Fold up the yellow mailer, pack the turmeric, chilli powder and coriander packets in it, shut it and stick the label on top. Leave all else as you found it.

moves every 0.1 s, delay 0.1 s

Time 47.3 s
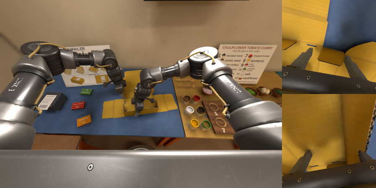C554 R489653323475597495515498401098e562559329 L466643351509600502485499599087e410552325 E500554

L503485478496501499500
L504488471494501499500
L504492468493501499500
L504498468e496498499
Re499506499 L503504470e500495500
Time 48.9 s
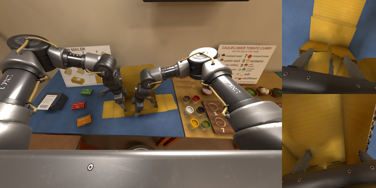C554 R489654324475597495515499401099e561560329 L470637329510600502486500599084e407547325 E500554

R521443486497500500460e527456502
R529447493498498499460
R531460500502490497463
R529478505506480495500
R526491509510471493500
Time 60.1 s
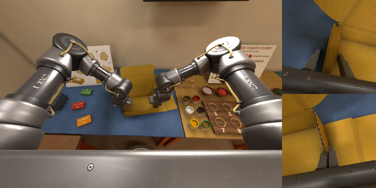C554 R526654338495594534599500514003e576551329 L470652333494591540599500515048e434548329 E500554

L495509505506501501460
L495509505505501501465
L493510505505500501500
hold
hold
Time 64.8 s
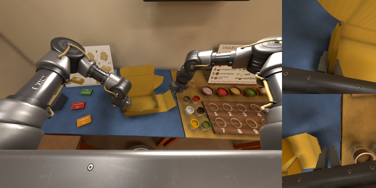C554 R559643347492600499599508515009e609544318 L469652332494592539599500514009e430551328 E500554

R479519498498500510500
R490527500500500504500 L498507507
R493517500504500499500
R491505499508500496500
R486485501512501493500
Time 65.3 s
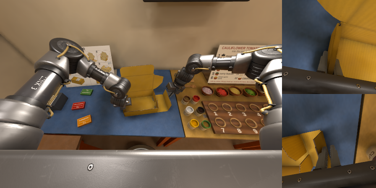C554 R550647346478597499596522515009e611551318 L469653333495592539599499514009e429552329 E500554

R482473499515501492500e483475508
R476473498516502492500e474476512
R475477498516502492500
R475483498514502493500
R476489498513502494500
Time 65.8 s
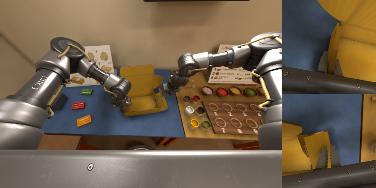C554 R541637344491597524599506516009e601542322 L469653332495592540599500514009e430552328 E500554

R476492498512502496500e453486512
R477494498511502497500e452488510
R478496498508501498500e459492507
R481498498505501499500
R488500500503500500500
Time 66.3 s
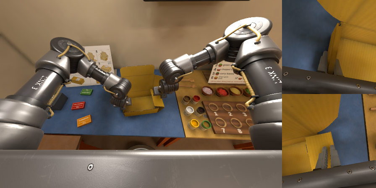C554 R530632342498590543599496513009e580536327 L469652332495592539599500514009e430551328 E500554

R495501501
hold
hold
R502503501498499508539
R504504500497498516500
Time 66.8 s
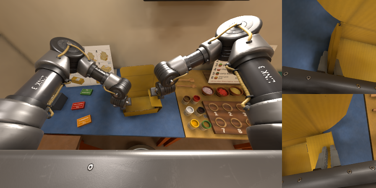C554 R527632342498589546599495512009e575536328 L469652332495592539599500514009e430551328 E500554

R507505500497498518500
R506505501498499514500
R500508501499500508500
R493511501500500502500
R485512499500500495500
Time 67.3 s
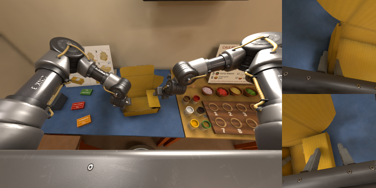C554 R528634342477587543597519514048e599545323 L469652332495592539599500513009e429551328 E500554

R480511499501499489500
R483513499501499486500
R490516500501500487500
R499518501501500492500
R504518502e491508502
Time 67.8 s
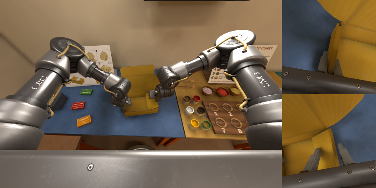C554 R522639341491589544599503514049e578545328 L470652332495592539599500514009e430551328 E500554

R507518502500500499500e501510500
R508518502
R507518502
R505518502
R503517502
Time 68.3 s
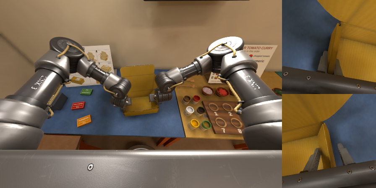C554 R524648341493589545599501515049e578551328 L470652332495592539599500514009e430551328 E500554

R503518502
R503518503
hold
hold
hold
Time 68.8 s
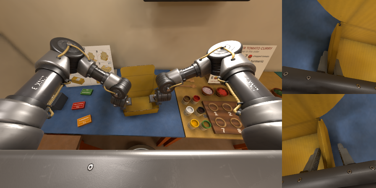C554 R525651341494591541599501514049e579554329 L470652333495592539599500514009e430551329 E500554

hold
R503510505
hold
hold
hold
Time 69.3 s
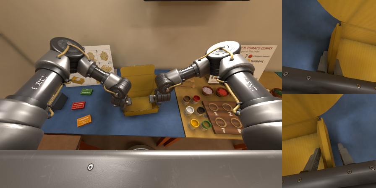C554 R525652341494591541599500513049e578554328 L470652333495592539599500514009e430551329 E500554

R503510505505499501460
R503510505505499501460
R504510505505499501460
R505510505505499500466
hold
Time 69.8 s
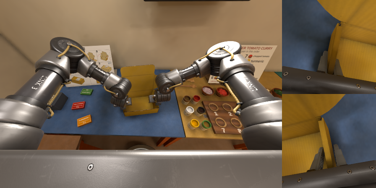C554 R524652341492591541599502514020e580554328 L470652333495592539599500514009e431551329 E500554

hold
hold
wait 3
R502512504505500501508
R502514504
R502515504
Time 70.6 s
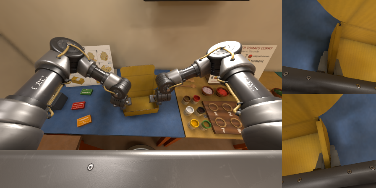C554 R525652341494591541599500514009e579554328 L470652333495592539599500514009e430551329 E500554

R502517504
R502518504
R502519504
hold
R502518505507500500508
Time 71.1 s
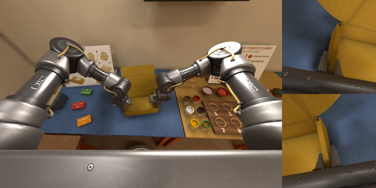C554 R525652341494592539599501514010e580554328 L470652333495592538599500514009e430551329 E500554

hold
hold
hold
R503516505507500501520 L499511507508499501540
R503515505 L500514507508499501540
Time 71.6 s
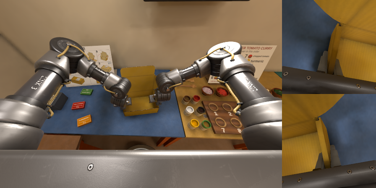C554 R525652341494592539599500514017e579555329 L470652333495592539599500514009e430551329 E500554

R503515505508500501500 L500516507508500501540
R503513505 L499514506508500502540
R503503505 L498503506507499502540
R503489503 L498489504508499502540
R504470494 L500469495508499502540e530469500
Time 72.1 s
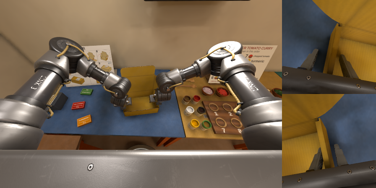C554 R526651340495592540599500513030e580554328 L470651332495592539599499514066e430551328 E500554

R504453482 L502452482505500501527e535447497
R507449476502502502500 L493448477502499500500e519443494
R510456479497506503500 L479457481499498500500
R511472489490515508500 L460474494495496499500
R511486497483524513500 L446491505491494498500
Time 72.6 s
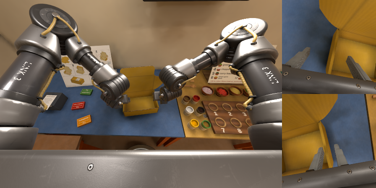C554 R529631332493591541600504508030e579537327 L465631325494591542599499516100e436530327 E500554

R513495501479528515500e550498486 L440499510490494497500
R516495501479529516500e553501482 L439499509490494497500e402507471
R517494500479529516500 L439500504490494497500
R517493500479529516500 L441503499489493497500
R517493502479529516500 L443508489489493497500
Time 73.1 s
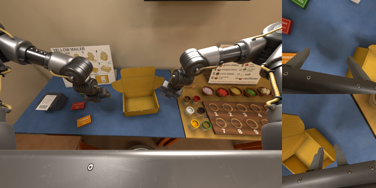C554 R537627332481597513586523454030e604535319 L434630328495597525596498527100e390530314 E500554

R516494504480528516500 L449514476489494497500
R515494505480528516500 L457520462490494498500
R514493505480528516500 L465522454491494498500e461527463
R512493507479528516500 L469524450491494498500e465531462
R510493510479527516500 L472522453491494498500
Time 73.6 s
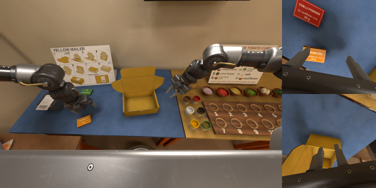C554 R545623334456589494544516412030e625542307 L411638311499600506593499538100e363538293 E500554

R507491520482523518500 L482514469
R506490531486517520500 L493506488497499499500
R501489545491509521500e496514504 L500501499499500500500
R495490555495503521500
R489489560497500520500
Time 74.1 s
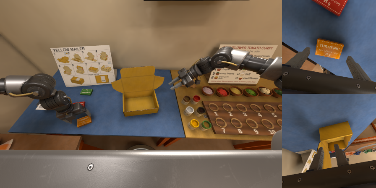C554 R547617349427567490514500401030e631551302 L405642301500600500591500542100e354545282 E500554

R488490555498500518500
R492493535499500512500
R497498513
hold
hold
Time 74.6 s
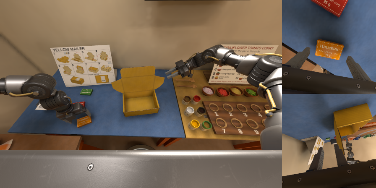C554 R544614367414550487514499401030e618556312 L405643300500600500591500542100e355545282 E500554

hold
hold
hold
R499500498 L499501500
hold
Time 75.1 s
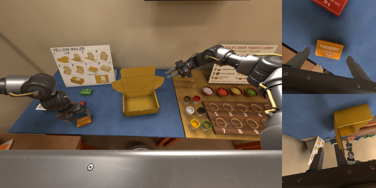C554 R544614367414550488514500401030e618557312 L405643300500600500591500542100e355545282 E500554

R499500499
hold
hold
hold
L501513499500500500508
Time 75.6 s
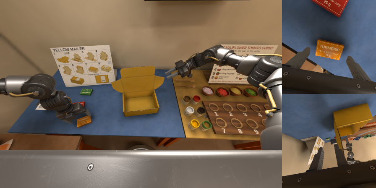C554 R543614367414550488514500401030e619557312 L405643301500600500591500542100e355545282 E500554

L502526498
L501529499500499500500e502525502
L500523500e501521500
L500513500501500500500
hold
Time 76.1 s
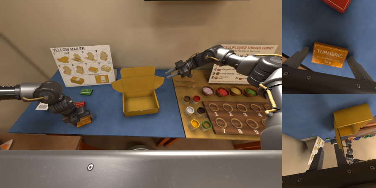C554 R543614367414550488514500401030e619556312 L405654300500600499591500542108e356553283 E500554

hold
hold
hold
hold
hold
L500499499
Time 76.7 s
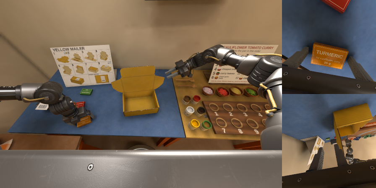C554 R543614367414550488514500401030e619557312 L405654300500600500591500542108e355554283 E500554

hold
hold
hold
L501500500500500500467
hold
hold
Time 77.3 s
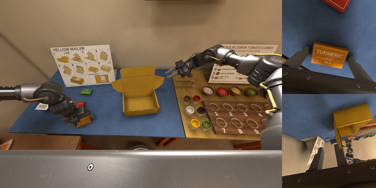C554 R543614367414550488514500401030e619557312 L406654300500600500591500542099e355553283 E500554

hold
hold
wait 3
L499498500500500500490
L499493500
L502479501
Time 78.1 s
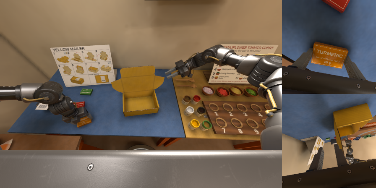C554 R543614367414550488514500401030e619557312 L405653300500600500591500542083e355553283 E500554

L506459502
L517452505500496500500
L532462510499488500500e523473531
L546475516499482501500e538477549
L554483520499481500500e550482553
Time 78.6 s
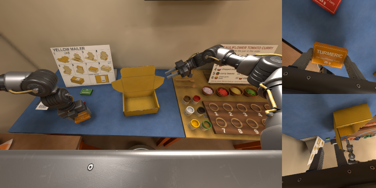C554 R543614367414550488514500401030e619557312 L412637303501600501587499549082e359544288 E500554

L558485520500480500500e554485550
L557485520500480500500e554485543
L557486519500480499500e555486536
L558488519500480499500
L559490519500480500500
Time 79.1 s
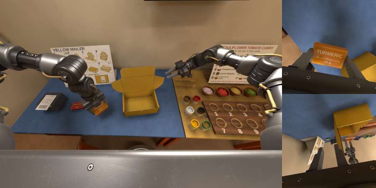C554 R543614367414550488514500401030e619557312 L440629313500600500565500576082e385535312 E500554

L558493518500480500500e559489523
L559497517500480500500e561487519
L559500516501481499500e559493514
L559503515501481499500e558502511
L559505515501480499500e556508508
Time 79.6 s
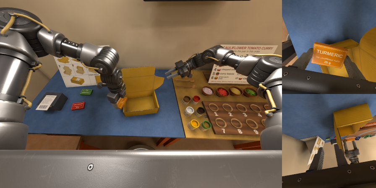C554 R543614367414550488514500401030e618557312 L471626322500600500534500594082e416530324 E500554

L559505515500480500500e558510505
L559505515500481500500e555512502
L560504515501481500500e556511498
L559505515501481499500e557512494
L547504512501485499500
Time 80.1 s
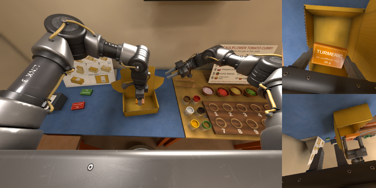C554 R543614367414550488514500401030e618557312 L502629330499600499500501600082e446535326 E500554

L523502506501492499500
hold
hold
L498500500
hold
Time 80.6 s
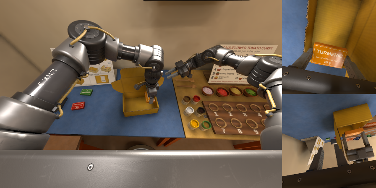C554 R543614367414550488514500401030e619557312 L514630333500600501485500599082e458538324 E500554

hold
hold
L500500500
hold
hold
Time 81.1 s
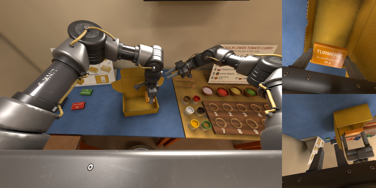C554 R543615367414550488514500401030e618557312 L514630333500600500486500599082e458538324 E500554

hold
L500518500
L500537500
L500548500
L499547501
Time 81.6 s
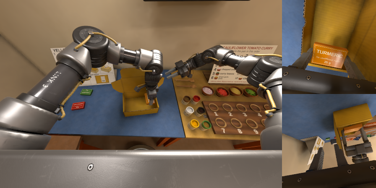C554 R543614367414550488514500401030e618557312 L514637333500600500486500599082e459543325 E500554

L500536500
L500524499
L500511499e503504499
L499504500e503498500
Le500498500
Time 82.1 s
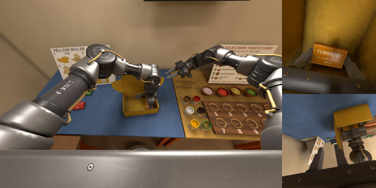C554 R543614367414550488514500401030e618557312 L514654333500600500485500599082e461555324 E500554

hold
hold
L499501500500500500518
hold
hold
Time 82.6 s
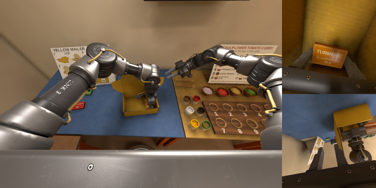C554 R543614367414550488514500401030e618557312 L514654333500600500485500599089e461554324 E500554

hold
hold
hold
L500497500
L500494500
L500480500
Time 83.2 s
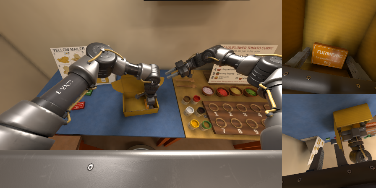C554 R543614367414550488514500401030e618557312 L514653333500600500486500599100e461554324 E500554

L500459500
L495445499500502500500
L487444496500504500500
L472458492500509500500
L454477489499515501500e456474504
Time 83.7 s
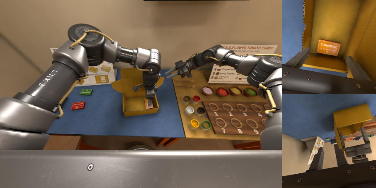C554 R543614367414550488514500401030e618557312 L511631333501600501489499599100e456540325 E500554

L442491486499520501500
L437496485499521500500
L437497484499521500500
L438497484499521500500
L438497485500521501500
